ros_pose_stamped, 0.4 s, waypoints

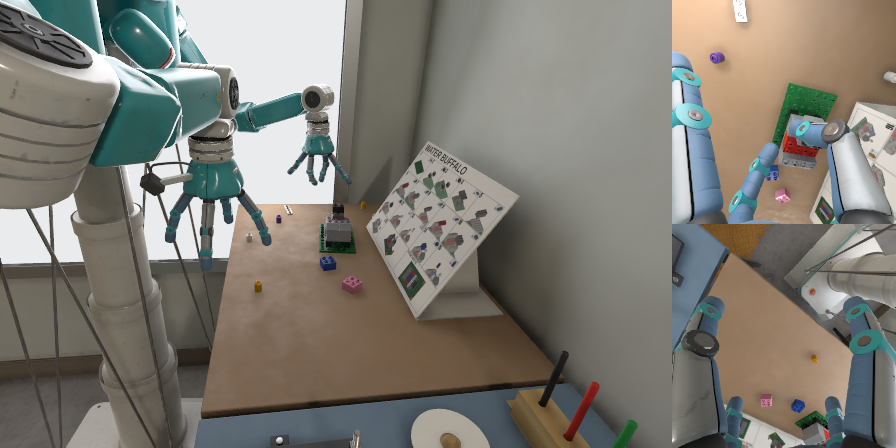R 273 -201 204, 0 1 -100, 0 100 1, 126, tips 0 -73 123, 72 0 123, 0 72 123, -72 0 123. L 432 263 149, 4 -2 -100, 51 86 0, 19, tips 0 16 123, 93 0 111, 0 -16 123, -94 0 111. Base. Camera 410 -724 478, 7 90 -42, 100 -5 6
right_pose: {position: {x: 0.2725, y: -0.2006, z: 0.2035}, orientation: {x: 0.000, y: 1.000, z: 0.005, w: 0.000}}
right_gripper: {position: 0.1261}
right_thumb: {thumb_x: 0.0000, thumb_y: -0.0726, thumb_z: 0.1232}
right_index: {index_x: 0.0724, index_y: 0.0000, index_z: 0.1233}
right_middle: {middle_x: 0.0000, middle_y: 0.0724, middle_z: 0.1233}
right_ring: {ring_x: -0.0724, ring_y: 0.0000, ring_z: 0.1233}
left_pose: {position: {x: 0.4324, y: 0.2630, z: 0.1491}, orientation: {x: 0.267, y: 0.963, z: -0.006, w: 0.024}}
left_gripper: {position: 0.0188}
left_thumb: {thumb_x: 0.0000, thumb_y: 0.0158, thumb_z: 0.1228}
left_index: {index_x: 0.0929, index_y: 0.0000, index_z: 0.1115}
left_middle: {middle_x: 0.0000, middle_y: -0.0164, middle_z: 0.1226}
left_ring: {ring_x: -0.0939, ring_y: 0.0000, ring_z: 0.1106}
base: {forward: 0.0000, left: 0.0000, turn_left: 0.000}

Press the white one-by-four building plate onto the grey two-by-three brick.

right_pose: {position: {x: 0.2726, y: -0.2007, z: 0.2034}, orientation: {x: 0.000, y: 1.000, z: 0.005, w: 0.000}}
left_pose: {position: {x: 0.3840, y: 0.3187, z: 0.1065}, orientation: {x: 0.049, y: 0.998, z: -0.005, w: 0.040}}
left_gripper: {position: 0.0052}
left_thumb: {thumb_x: 0.0000, thumb_y: 0.0150, thumb_z: 0.1233}
left_index: {index_x: 0.0937, index_y: 0.0000, index_z: 0.1106}
left_middle: {middle_x: 0.0000, middle_y: -0.0150, middle_z: 0.1234}
left_ring: {ring_x: -0.0936, ring_y: 0.0000, ring_z: 0.1099}
